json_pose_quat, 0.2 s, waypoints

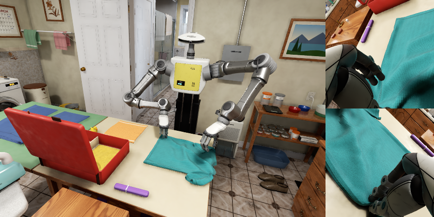R 511 -50 841, 4 1 -100, 95 30 4, 0, tips 16 39 136, 26 51 135, 7 52 137, -11 44 66. L 667 252 942, 6 6 -100, -70 72 0, 49, tips 13 -18 134, 25 -83 135, 6 -83 135, -11 -83 131. Base. Camera 1495 225 1497, -88 -27 -40, -31 95 4
{"right": {"position": [0.511, -0.050, 0.841], "rotation": [0.011, 0.591, 0.806, 0.017], "gripper": 0.000, "thumb": [0.016, 0.039, 0.136], "index": [0.026, 0.051, 0.135], "middle": [0.007, 0.052, 0.137], "ring": [-0.011, 0.044, 0.066]}, "left": {"position": [0.667, 0.252, 0.942], "rotation": [0.038, -0.376, 0.926, 0.017], "gripper": 0.049, "thumb": [0.013, -0.018, 0.134], "index": [0.025, -0.083, 0.135], "middle": [0.006, -0.083, 0.135], "ring": [-0.011, -0.083, 0.131]}, "base": [0.000, 0.000, 0.000]}

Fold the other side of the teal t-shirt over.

{"right": {"position": [0.511, -0.051, 0.843], "thumb": [0.019, 0.061, 0.128], "index": [0.023, 0.043, 0.132], "middle": [0.006, 0.042, 0.131], "ring": [-0.011, 0.045, 0.063]}, "left": {"middle": [0.007, -0.084, 0.136]}}
